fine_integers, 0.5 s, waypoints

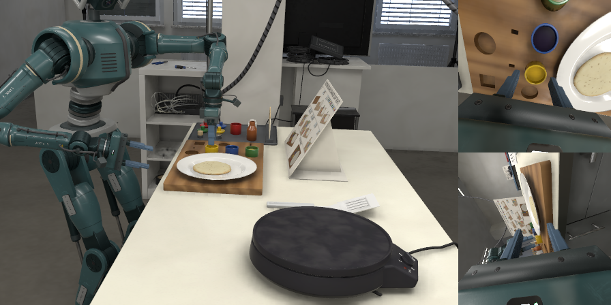R 362 -197 921, 83 51 -24, -20 -12 -97, 50. L 460 75 925, 1 0 -100, 33 -94 1, 59. Base. Camera 1208 -1494 1432, -38 87 -30, 91 41 3
36188,-19688,92088,-16287,9126,-7106,4990,45985,7538,92529,30920,5310,74,5941,0,0,0

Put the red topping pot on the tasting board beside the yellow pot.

36190,-19690,92072,-16289,9117,-7119,4990,43374,23620,94602,31004,5324,-22,6341,2,-13,0
